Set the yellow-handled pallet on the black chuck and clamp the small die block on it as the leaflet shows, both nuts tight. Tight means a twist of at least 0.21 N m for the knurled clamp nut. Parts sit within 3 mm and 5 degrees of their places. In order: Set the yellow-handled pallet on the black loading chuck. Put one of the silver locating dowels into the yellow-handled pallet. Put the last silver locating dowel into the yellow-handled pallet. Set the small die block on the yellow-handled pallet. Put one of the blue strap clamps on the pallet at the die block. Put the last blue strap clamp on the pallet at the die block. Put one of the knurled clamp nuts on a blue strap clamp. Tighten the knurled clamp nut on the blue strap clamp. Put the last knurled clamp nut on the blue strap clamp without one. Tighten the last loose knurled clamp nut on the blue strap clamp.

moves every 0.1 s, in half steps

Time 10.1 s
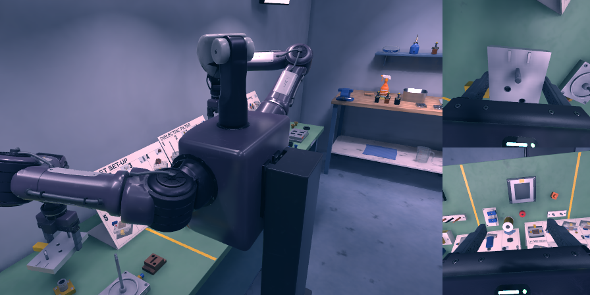C523 R497599533500600500449500414110e568528509 L373662429500600501599501485090e400564367

L553484462500456500500
L548486467500460500500
L538490473498470500500
L528492480498480500500
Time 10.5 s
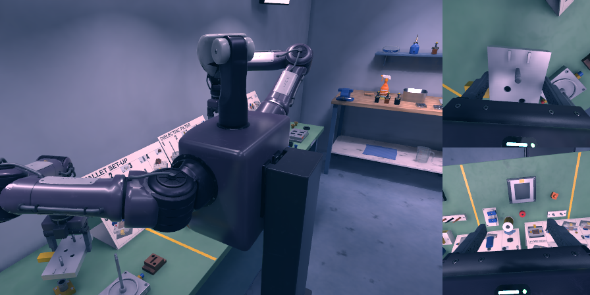C523 R497599532500600500449500414110e568528509 L382661423499600501599500513090e401565356

L515494489498490500500
hold
hold
hold
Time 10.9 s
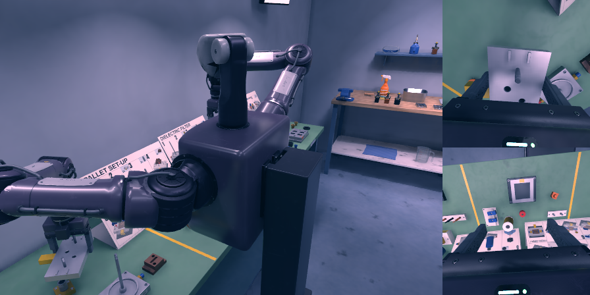C523 R496599533500600500449500414110e568528509 L382661422500600501599500516090e401565355

hold
B499497500
B498492501
B497486502
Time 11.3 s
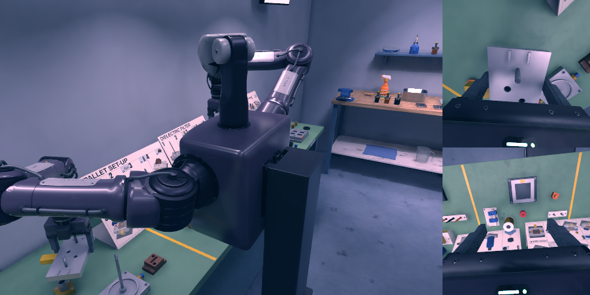C523 R497599533500600500449500414110e569528510 L384661423500600501599500516090e402565356

B496480502
B495474502
B494469502
B493464503
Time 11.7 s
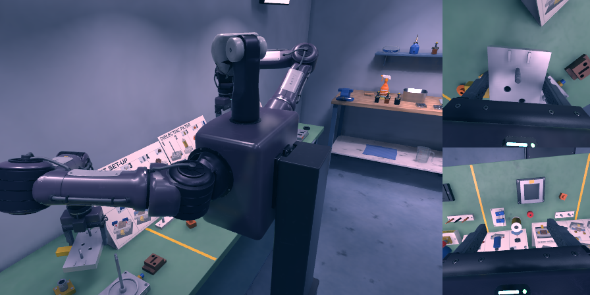C523 R505599543500600500449500414110e576528519 L392661432500600501599500516090e410565363

B492460504
B491456504
B490452504
B490448505
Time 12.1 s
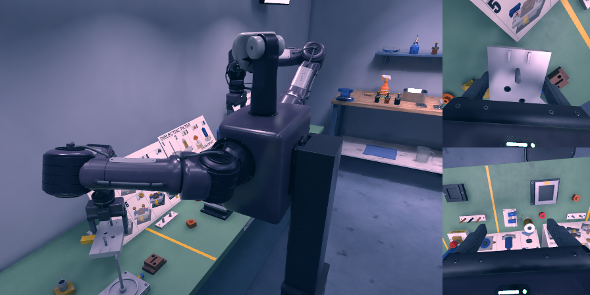C523 R517599558500600500451500413110e588528534 L406661445500600501598500518090e424565377

B490445505
B489442505
B488440505
B488439506
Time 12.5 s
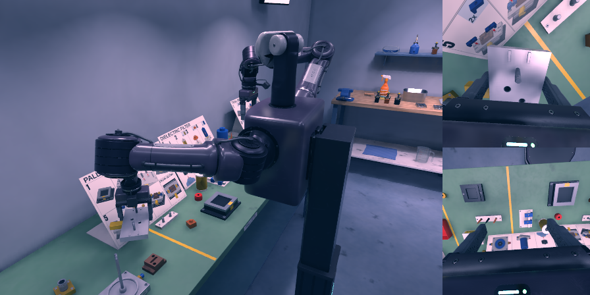C523 R533599579500600500452500412110e603528555 L423661464500600501598500519090e442565395

B488438506
B488438506
L502492499 B487438505
B487438505
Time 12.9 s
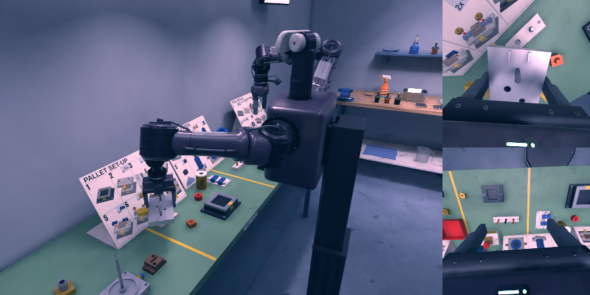C523 R549599600500600500453500411110e620528578 L441661483500600501598500521090e461565415

B488439505
B489441506
B489443505
B489446505
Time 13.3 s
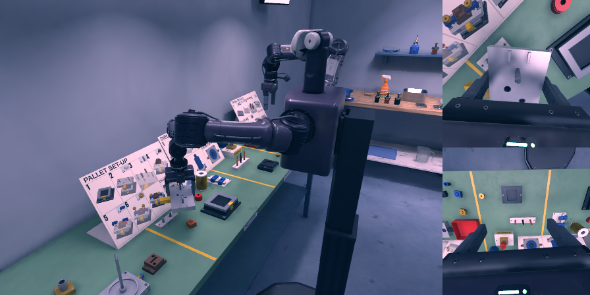C523 R564599621500600500455500411110e635528600 L458661502500600501597500522090e479565434

L501494496498500500500 B490450505
B491453504
B492457504
B492462504
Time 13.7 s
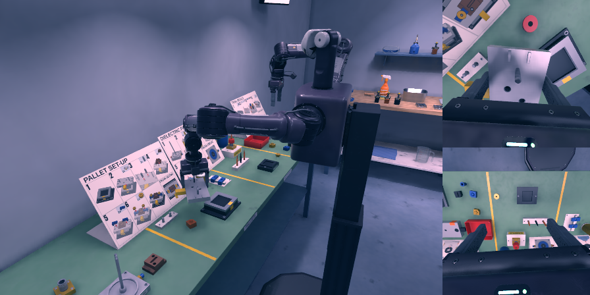C523 R575599637500600500456500410110e647528617 L471661517500600500597500524090e493565450

B493466503
B494471502
B496477502
B497483502
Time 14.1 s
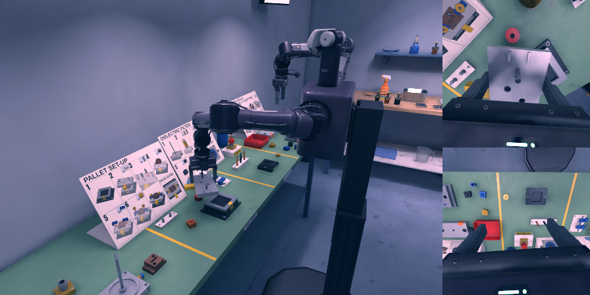C523 R582599647500600499457500410110e654528628 L478661526500600500597500525090e502565460

B498488501
B498494501
hold
hold
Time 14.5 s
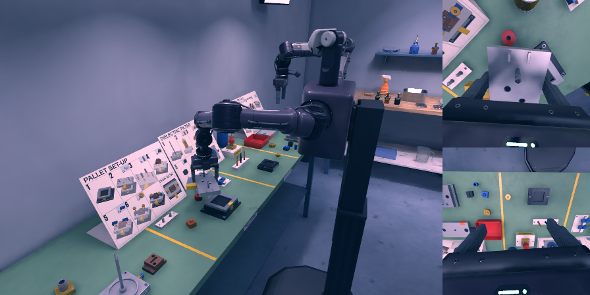C523 R582599648500600500457500410110e656528631 L479661527500600500597500525090e504565462

hold
hold
hold
L504492499498492500500
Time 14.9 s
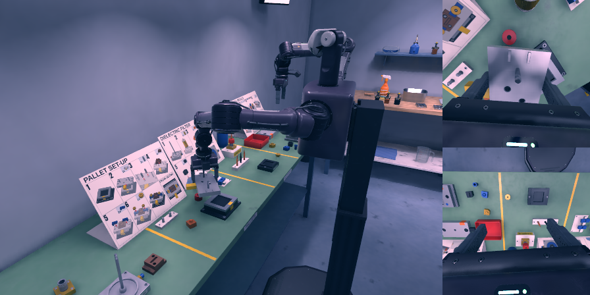C523 R582599648500600500457500410110e656528631 L479661527500600500597500525090e504565462

L507494498498484500500
L508498494500472502500
L510500492500462502500
L510500492498456500500
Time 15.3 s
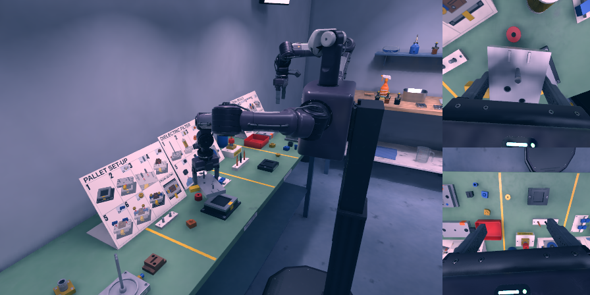C523 R582599648500600500457500410110e656528631 L481662526499600500587500549090e504567461

L510498494498454500500
L512498495500454500500
L514500493500454500500
L512500493498452500500
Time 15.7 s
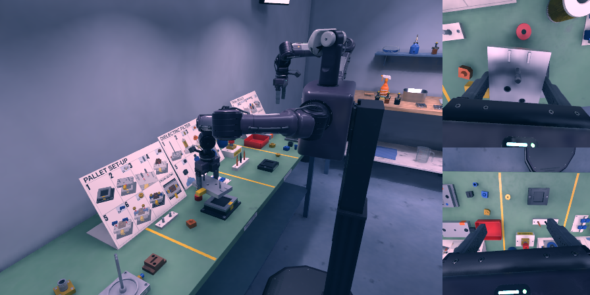C523 R582599648500600500457500410110e656528631 L483664525499600500564500577090e505569459

L510500492498452500500
L512500493499454498500
L512500495500454498500e500496500
L512500495500452500500e500488502
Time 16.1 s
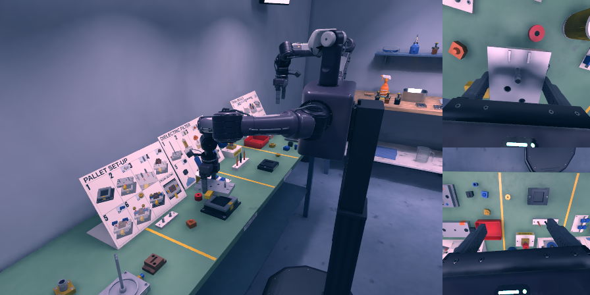C523 R582599648500600500457500410110e656528631 L485665524499600500531500595090e505571458

L512500493498452500500e499494504
L512500495499454498500e499500504
L512500495500454498500e500506500
L512500495500452498500e500508494
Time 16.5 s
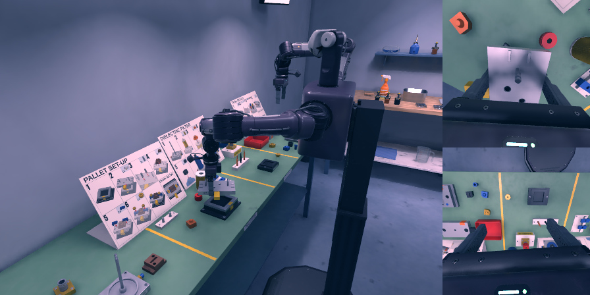C523 R582599648500600500457500410110e656529631 L487667523500600500494500600090e505571457

L512502493500452498500e500510498
L512502493500452498500e500506498
L512502493499454498500
L512502495500454500500
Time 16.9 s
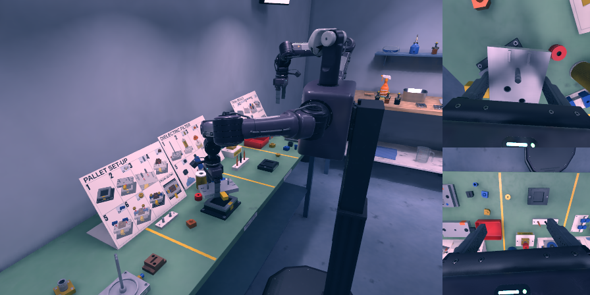C523 R582599648500600500457500410110e656528631 L489669522500600499458501591090e505573456

L514506493500452500500
L512504495500452498500
L512504495500454498500
L512508493500456498500
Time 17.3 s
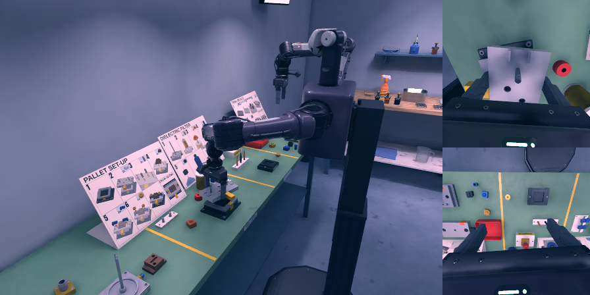C523 R582599648500600500457500410110e656528631 L491672521500600499428501569090e506576455

L512510495502458499500
L507510496502470499500
L505508497502482499500
L504504499
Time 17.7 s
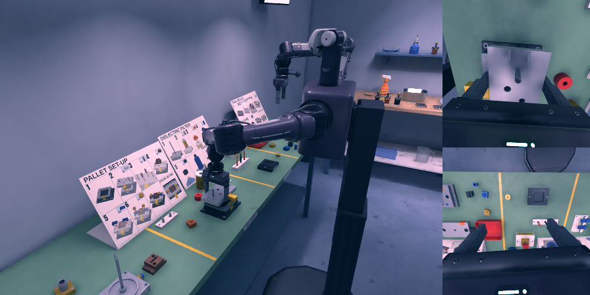C523 R582599648500600500457500410110e656528631 L492676520500600500415500552090e506579454

hold
hold
hold
L502492499502498500500
hold
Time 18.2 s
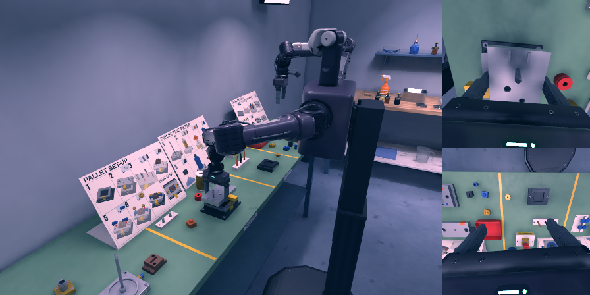C523 R582599648500600500457500410110e656528631 L492676520500600500414500552090e506579453

L505492495
L508494494
L506494491
L507494489
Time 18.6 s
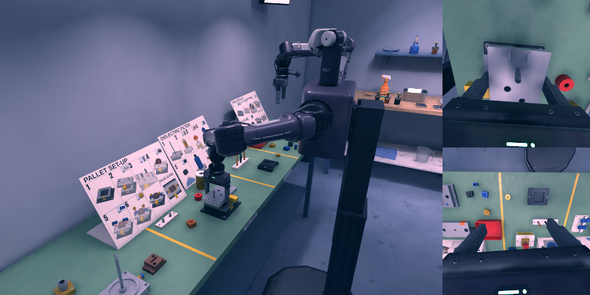C523 R582599648500600500457500410110e656528631 L493676519500600500414500552090e507579452

L509494490500498500500
L508496492
L505498495e500498502
L505500497e499498506
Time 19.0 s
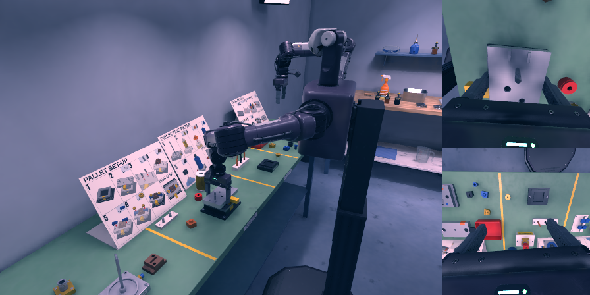C523 R582599648500600500457500410110e656528631 L494677517499600499414500551090e507579451

L502500499e499502506
L502502499e499504504
L502502499e499504506
L502502499e499502506
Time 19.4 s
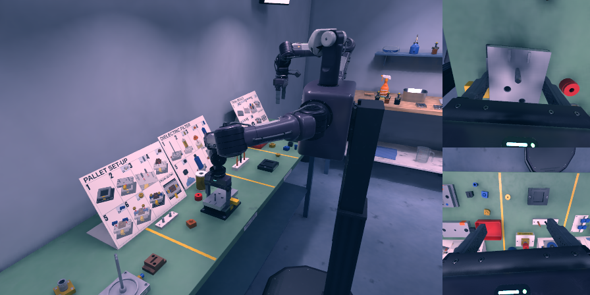C523 R582599648500600500457500410110e656528631 L494679517499600499414500551090e507580452

L502502499e499502506
L502500499e499502506
Le499502506
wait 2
L502496499
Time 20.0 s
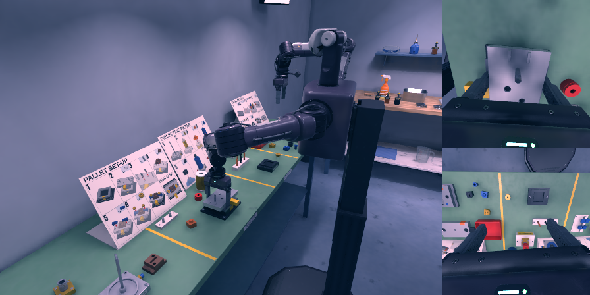C523 R582599648500600500457500410110e656528631 L494680517500600500414501551090e507580452

L502498499500500502514
hold
hold
hold
hold
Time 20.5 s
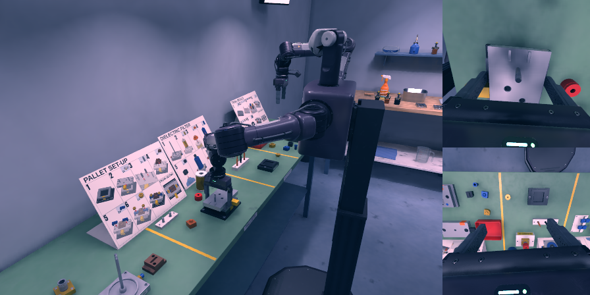C523 R583599648500600500457500410110e656528631 L494680517500600500414500551104e507580452

hold
hold
hold
L503484497
L503466497
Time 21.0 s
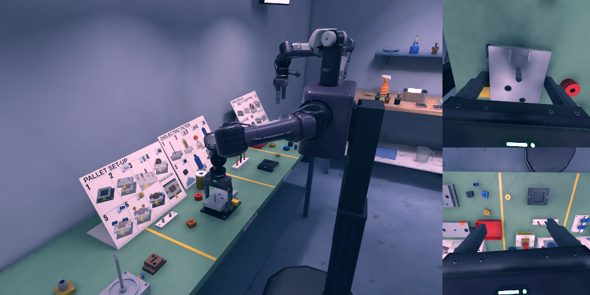C523 R582599648500600500457500410110e656528631 L494679517500600499414500551104e507579451

L500442498
Re494498500 L497424497500500500460e503458497
L481422493500500500460e503444503
L462432488500502500460e504444501
